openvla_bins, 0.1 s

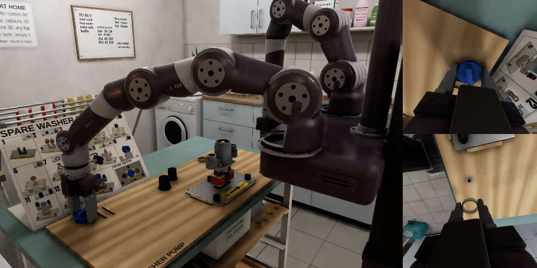R 262 56 1120, 1 96 28, -78 -17 61, 37. L -336 228 828, 1 96 29, -88 -13 46, 57. Base. Camera 482, -1 -96 -29

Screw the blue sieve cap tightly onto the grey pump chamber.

128 128 128 128 128 128 65 128 126 128 128 128 128 134 128 128 128
